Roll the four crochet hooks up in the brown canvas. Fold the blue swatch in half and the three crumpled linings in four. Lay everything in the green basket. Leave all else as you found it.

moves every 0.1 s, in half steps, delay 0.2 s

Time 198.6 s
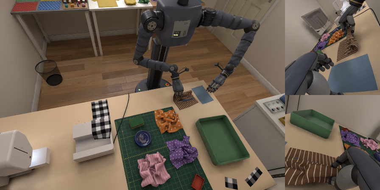C554 R595723412530591472509469405003t510533625i517556626m506545563r490543556l478542551e507699486 L659718429473593474569537562070t515496624i521411625m504411625r488410621l473411609e712621498

R491512514478500489500
R492510511482500491500
R496508509487500493500
R498506505493500495500
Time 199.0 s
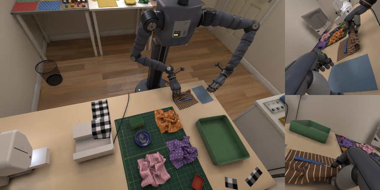C554 R594725414537583459505454411003t510532625i517556626m506545563r490543556l478542551e502697494 L659718429473593474568537563070t515496624i521411625m504411625r488410621l473411609e712621498

hold
R498502501499500498500
hold
hold
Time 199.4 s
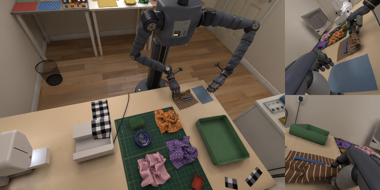C554 R594726415539581456504451413003t510532625i517556626m506545563r490543556l478542551e502697495 L659718429473593474569537562070t515496624i521411625m504411625r488410621l473411609e712621498

hold
hold
hold
R500498500
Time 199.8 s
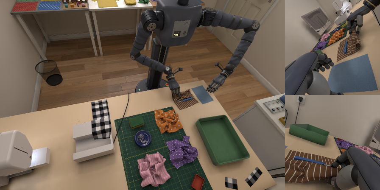C554 R593726415540581456504451413003t510532625i517556626m506545563r490543556l478542551e502696496 L659718429473593474569537562070t515496624i521411625m504411625r488410621l473411609e712621498

R501496502t506512496i501490496m500500502r500499502l500499501
R499494503t505500499i499504499m500500504r500496504l501499503
R499494503t505491499i498515499m500499510r500498508l501498507
R499494503t505489499i499516499r500499505l501499505
R499494503t502489500i499514500r500500503l500499503
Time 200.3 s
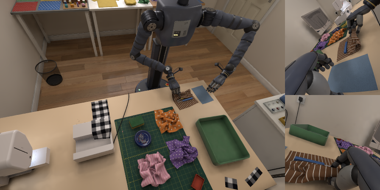C554 R593725415539581456504451413005t512532625i516558626m506545566r490541559l478541553e501696496 L659718429473593474569537562070t515496624i521411625m504411625r488410621l473411609e712621498

R499494503t501495500i500506500m500500502r500500502l500500502
R499494503t500499500i500501500m500500502r500500502
R497494504r500500502
R495490507m500500501r500500502l500500502
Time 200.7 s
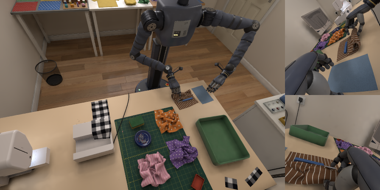C554 R593724416539581456504451413023t515521624i515573625m506544573r490540564l478539557e501696496 L659718429473593474568537562070t515496624i521411625m504411625r488410621l473411609e712621498

R489482513
R484476517
R478472518501498502500
R473472514499494503500
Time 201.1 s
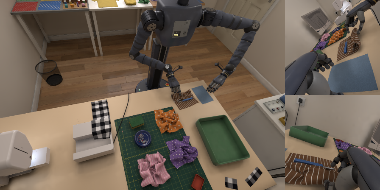C554 R592721418539581456504451413022t515521624i515573625m506544574r490540566l478539560e498695498 L659718429473593474568537563070t515496624i521411625m504411625r488410621l473411609e712621498

R467476501498484505500
R461480491497474508500
R458484484497470508500
R456486480498470510500e417454435
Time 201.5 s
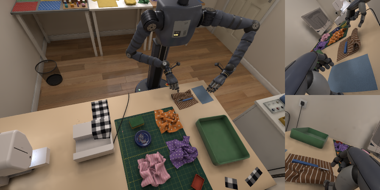C554 R585716420540582459513450414022t515521624i515573625m506544574r490540566l478539560e486691493 L659718429473593474568538562070t515496624i521411625m504411625r488410621l473411609e712621498

R454488481498470510500
R456490480498470510500
R458492479498470510500
R459494481498470510500
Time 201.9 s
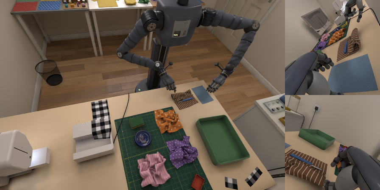C554 R576713417543584467536451421022t515521624i515573625m506544574r490540566l478539560e469679478 L659718429473593474569537562070t515496624i521411625m504411625r488410621l473411609e712621498

R463496481497470508500e447416428
R467498484496468509500e459416429
R468500483496468509500e469422440
R471502483497470508500e478430448
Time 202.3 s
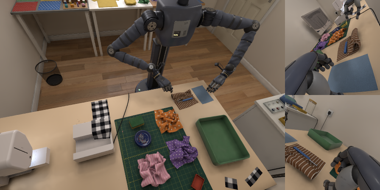C554 R568712413543587475556452432022t515521624i515573625m506544574r490540566l478539560e457662463 L659718429473593474568537563070t515496624i521411625m504411625r488410621l473411609e712621498

R473502483497470506500e485438454
R475502482497468506500
R475504482497468506500
R476504481497470506500
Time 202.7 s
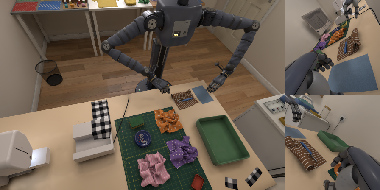C554 R562712410543588482572454448022t515521624i515573625m506544574r490540566l478539560e453648453 L659718429473593474569537562070t515496624i521411625m504411625r488410621l473411609e712621498

R478506480497470506500
R478506480497470506500e508472469
R481510481497468508500e509488477
R484512481497468508500
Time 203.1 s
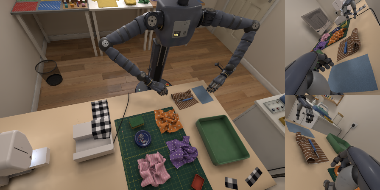C554 R557713406542590488583457465022t515521624i515573625m506544574r490540566l478539560e454642447 L659718429473593474569537562070t515496624i521411625m504411625r488410621l473411609e712621498

R487512484497474506500
R491508487497478506500
R493506490498482505500
R496504493499488503500
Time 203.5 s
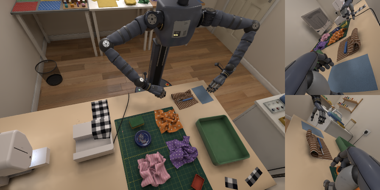C554 R553716402539592496591461487022t515521624i515573625m506544574r490540566l478539560e456641442 L659718429473593474569537563070t515496624i521411625m504411625r488410621l473411609e712621498

R498504496
hold
hold
hold
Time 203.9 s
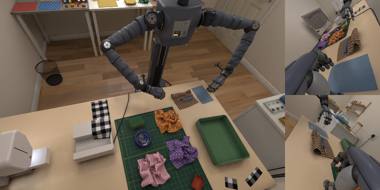C554 R552717401537593498593463494022t515521624i515573625m506544574r490540566l478539560e457641441 L659718429473593474569537563070t515496624i521411625m504411625r488410621l473411609e712621498

L494498497502496499500t500491500i500509500m500508500r500509500l499506500
L485494492504490498500t500488500i500513500m500512500r500512500l499510500
L476490488508486498500t500488500i500513500m500512500r500512500e502516517
L469486484510482497500t500489500i500512500m500512500r500512500l500509499e503522523
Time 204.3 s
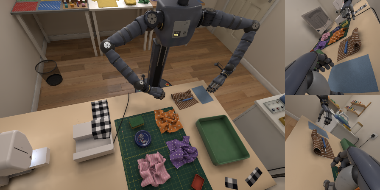C554 R552717401537593498593463494022t515521624i515573625m506544574r490540566l478539560e457641441 L658717428474593475567536565057t515489625i521418625m504417625r488418621l473417610e712621499

L467486484509478495500t500490500i500504500m500505500r500505500l500504500e501532524
L463488485510478497500t500496500i500504500m500505500r500505500l500505500e500548530
L463488485512478496500t500497500i500503500m500504500r500503500l500504500e496560531
L461486482513474495500t500498499i500502500m500501500l500503500e491570525
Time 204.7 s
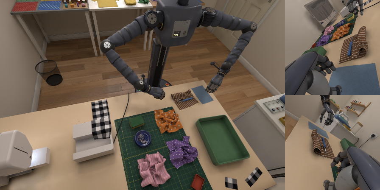C554 R552717401537593498593463494022t515521624i515573625m506544574r490540566l478539560e457641441 L650715425480596479557529577035t515478625i521427625m504427625r488427622l472425609e712628504

L459486478512470494500t500499500m500501500r500501500l500501500
L457488477512470494500t500495499i500502500m500501500
R500500500 L457488477512468494500t500501500i501500500m500501500
L454492481513468495500t500495500i500503500m500502500
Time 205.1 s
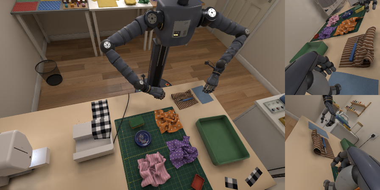C554 R552717401537593498593463494022t515521624i515573625m506544574r490540566l478539560e457641441 L642713421488598485541518589031t515476624i521430625m504430625r488430621l472428609e709642505

L454498486512468496500t500501500i500500501m500501500
L455500487509468495500i499500500
L457500486507466496500t500502500i500499500
L457500486505466497500m500499500
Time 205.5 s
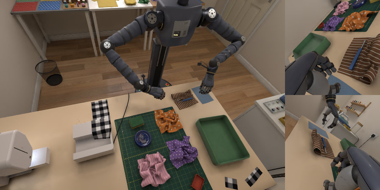C554 R552717401537593498593463494022t515521624i515573625m506544574r490540566l478539560e457641441 L633712418494599492518509598028t515474624i521431626m504431625r488430621l472428609e703652495

L458500488505466497500
L459502490505466497500
L459504490504468495500
L459506490504468495500
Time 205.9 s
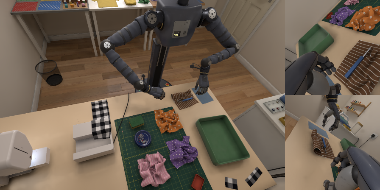C554 R552717401537593498593463494022t515521624i515573625m506544574r490540566l478539560e457641441 L624712416497600495493505600030t515475624i521431625m504430625r488430621l472428609e693662485

L461508491505468497500e441532452
L466506491505470497500
L471506492504476498500
L480506497504484498500
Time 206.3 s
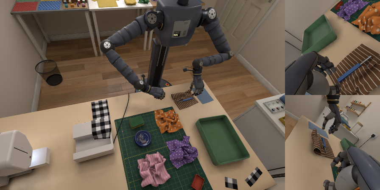C554 R552717401537593498593463494022t515521624i515573625m506544574r490540566l478539560e457641441 L615713414500600498470502595030t515475624i521431625m504430625r488430621l472428609e681670475

L490504498502490499500
L496500500
hold
L500500500
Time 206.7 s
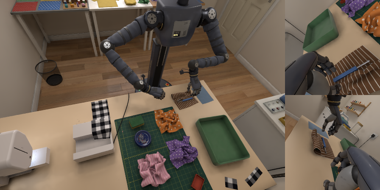C554 R552717401537593498593463494022t515521624i515573625m506544574r490540566l478539560e457641441 L612714413500600500461501592030t515475624i521431625m504430625r488430621l472428609e675672473

hold
R502500499t500504500i500495500 Lt500507500i500494500m500494500r500494500l500494500
R508500498 L498500501t500515500i500485500m500486500r500486500l500486500
R514500497499500503500 L496500500t500523500i500478500m500480500r500483501l500482499
R522500495500500504500t500503500i500495500 L494502501t500526500i500474500m500475500r500478500l500481496
R531498491500500504500t500503500 L492502502502498499500t500524499i500480499m500476500r500476500l500483494
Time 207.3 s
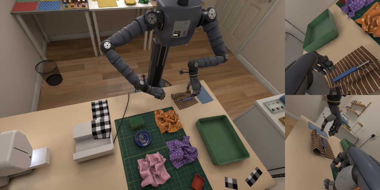C554 R553717401537593498593463494017t516525624i515569625m506544574r490540566l478539560e458642441 L612714413500600499462501592048t515485624i521421626m504421625r488421622l472418610e675672473

R539498489501500506500i500495500 L488502502
R543498487499500507500t499503500i500495500 L486502503i500494499l500493497
R545498488499500507500t499503500i500495500 L486504503501500502500l500496498
R546498489499500507500t499503500i500495500 L488504502
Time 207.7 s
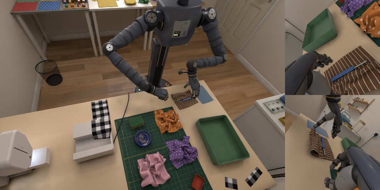C554 R561717398533595498594467494011t516528624i516563626m506544574r490540566l478539560e463642434 L610715414501600500461500592096t515512623i521396625m504394626r487394622l472398603e673673472

R546498489499500507500t500504500i500495500 L488504502
R547500491501500506500t500504500i500495500 L488506502
R547500491501500506500t500504500i501494500 L488506502503500501500
R546500489499500507500t500504500i501494500 L488506502503498501500
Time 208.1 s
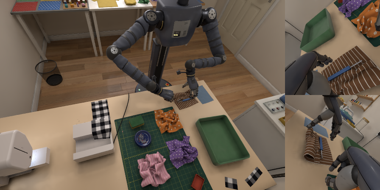C554 R571717396528596498596472494004t515532624i516557626m506544574r490540566l478539560e471641425 L607716414500600501461499592096t515512623i521396625m504394626r487394622l472395602e670675471

R545500492499500507500t500504500i501495499 L489508501
R545500492499500507500t500504500 L492510502
R545502492501500506500t500504500 L495512503501500502500
R547504491501500506500t500504500e554480465 L498514501
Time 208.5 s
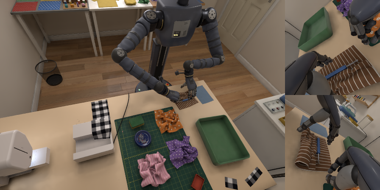C554 R581717394523597499597477495000t515537624i517551625m506544574r490540566l478539560e481638417 L604718414500600502460498592096t515512623i521396625m504394626r487394622l472395602e668676471

R546508494t500504500 L500514500
R546508494498500505500t500505500i500499500 L500514500502500499500
R545512495499500507500t500504499i500497499 L500514500e499498498
R543512496499500507500t501512496i502488496m500500497r500500497l501500498 L500514500500500500500
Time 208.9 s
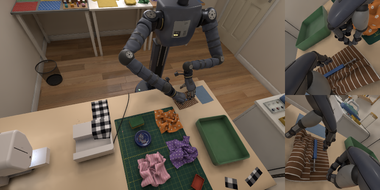C554 R591719392519598499598481494000t515540625i517552625m506544575r490540566l478539560e492635410 L604721415499600503460497592096t515512623i521396625m504394626r487394622l472395602e668677471

R540518499501500506500t501504498i501494498 L500514500
R536524504500500504500i501495499m500500497r500500497l501500497 L501514502
R525528505m500500497r500500497l500500497 L500510500
R515526503i500496499m500500497 L500508500
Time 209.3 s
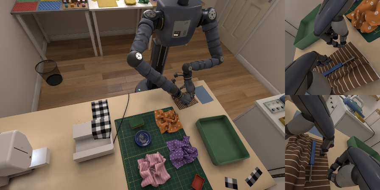C554 R599723392514599500599486495000t515540624i517551625m506544572r490540563l479539558e504635406 L604724415499600503460497592096t515512623i521396625m504394626r487394622l472395602e668677472

R508520503m500500497r500501498l500501498 L498506501
R504514500 L500504500
Ri501497499 L500502500
R501502502
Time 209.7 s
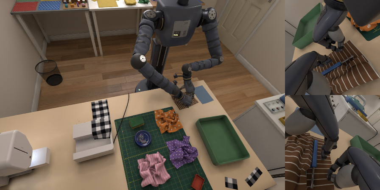C554 R602727392514599499599486494000t515540624i517551625m506544568r490541561l479540555e507638406 L604725415499600503460497592096t515512623i521396625m504394626r487394622l472395602e667677472

hold
Rt500505499 L500500500
Rt500505499i500499500m500500501r500500501l500499501
Rt500505499m500500502r500500502
R500506500m500500503l500499502
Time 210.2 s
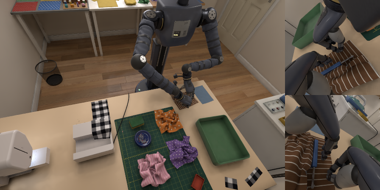C554 R602727392514599499599486495000t515539624i517550625m506544568r490541561l479540555e507638406 L604725415499600503460497592096t515512623i521396625m504394626r487394622l472395602e667677472

R500510500t501506498i501496499m500500501l500500501
R500510500m500500499r500500499l501500500
Rt501511496i501489496
R500504500t502521491i503479490m500500498r500500498l500501498
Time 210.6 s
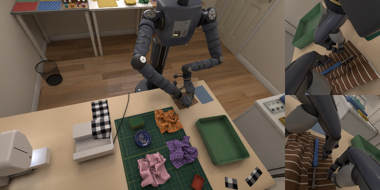C554 R602728392514599499599486495000t515541624i517552626m506544570r490541563l478539557e507640407 L604725415499600503460497592096t515512623i521396625m504394626r487394622l472395602e667677472

Rt503529486i505471484m500500497r500500497
Rm500500497l500500498
Rt505528487m500500497r500500497l500501498
Rt506528487m500500497l500501498
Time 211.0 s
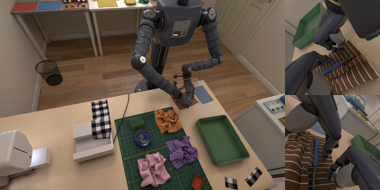C554 R602729392514599499599486495000t513542624i517550625m506544567r490541560l478540555e508640407 L604725415499600503460497592096t515512623i521396625m504394626r487394622l472395602e667677472

Rr499501498l500501498
Rm500501498l500501498
Rr500501499
Rm500501499r500501499
Rr500501499
hold
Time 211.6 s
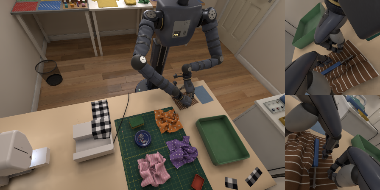C554 R602729392514599499599486495000t512543624i517550625m506545563r490543556l478542551e508640407 L604725415499600503460497592096t515512623i521396625m504394626r487394622l472395602e667677472

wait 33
L500502500
L500506500
L500508500
L499508503
L497508504
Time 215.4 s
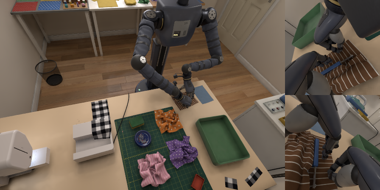C554 R602729392514599499599486495000t512543624i517550625m506545563r490543556l478542551e508640407 L604726415499600503460497592096t515512623i521396625m504394626r487394622l472395602e667678473

L497506506
L496502509
L496500509
L496500509
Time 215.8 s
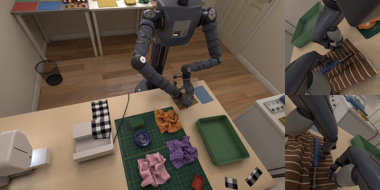C554 R602729392514599499599486495000t512543624i517550625m506545563r490543556l478542551e508640407 L604727415499600503460497592096t515512623i521396625m504394626r487394622l472395602e667678473

L494500510
L494500510
L496500509
L496500509
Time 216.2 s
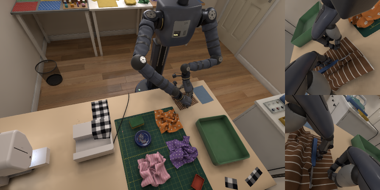C554 R602729392514599499599486495000t512543624i517550625m506545563r490543556l478542551e508640407 L602727418499600503460497592096t515512623i521396625m504394626r487394622l472395602e666679474

L496500509
L494500510
L494500510
L496500509e499498498
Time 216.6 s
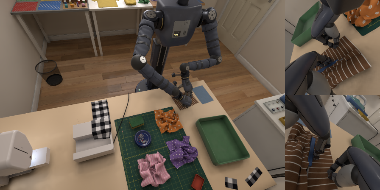C554 R602729392514599499599486495000t512543623i517550625m506545563r490543556l478542551e508640407 L601727420499600503460497592096t515512623i521396625m504394626r487394622l472395602e666680475

L497500508
L497500506
Ri505472485 L497502506
hold
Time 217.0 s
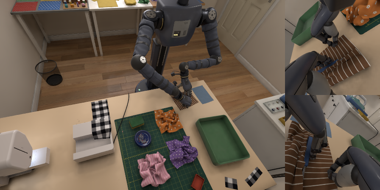C554 R602729392514599499599486495000t512543623i517550625m506545563r490543556l478542551e508640407 L601727422499600503460497592096t515512623i521396625m504394626r487394622l472395602e666680475

hold
Li500497499
Li500498499
hold
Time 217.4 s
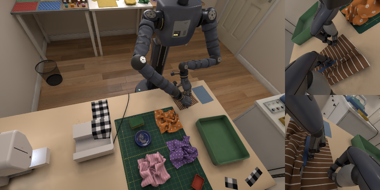C554 R602729392514599499599486495000t512544623i517550625m506545563r490543556l478542551e508640407 L600727422499600503460497592096t515512623i521396625m504394626r487394622l472395602e666680475

hold
hold
hold
hold
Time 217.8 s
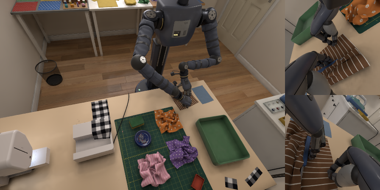C554 R602729392514599499599486495000t512544623i517550625m506545563r490543556l478542551e508640407 L600727422499600503460497592096t515512623i521394624m504394626r487394622l472395602e666680475

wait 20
L499500503
hold
L497500504
L498500505
L497500506
L497500508
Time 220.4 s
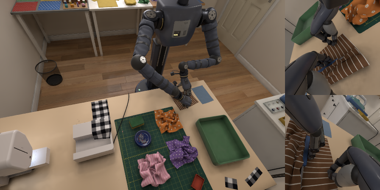C554 R602729392514599499599486495000t512544623i517550625m506545563r490543556l478542551e508640407 L600727423499600503460497592096t515512623i521394624m504394625r487394622l472395602e666680475

L496500509
L495500507
L495500507
L495500507
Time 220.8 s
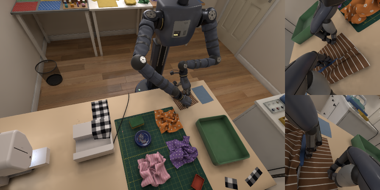C554 R602729392514599499599486495000t512544623i517550625m506545563r490543556l478542551e508640407 L599727425499600503460497592096t515512623i521394624m504394625r487394622l472395602e665681476

L496500509
L496500509
L497500508
L495500507
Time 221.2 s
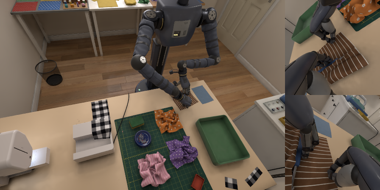C554 R602729392514599499599486495000t512544623i517550625m506545563r490543556l478542551e508640407 L598727427499600503460497592096t515512623i521394624m504393625r487394622l472395602e665682476

L497500506
L497500506
hold
L499502503
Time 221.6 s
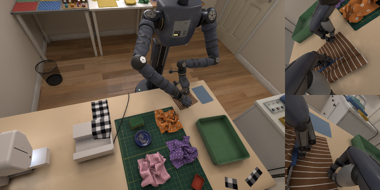C554 R602729392514599499599486495000t512544623i517550625m506545563r490543556l478542551e508640407 L597727428499600503460497592096t515512623i521394624m504393625r487394622l472395602e664682477

hold
L498500501
hold
L500500500
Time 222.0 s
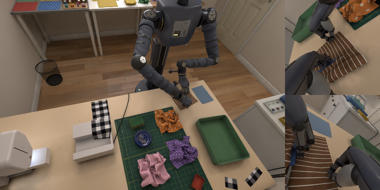C554 R602729392514599499599486495000t512544623i517550625m506545563r490543556l478542551e508640407 L597727429499600503460497592096t515512623i521394624m504393625r487394622l472395602e664682477

hold
hold
hold
hold
hold
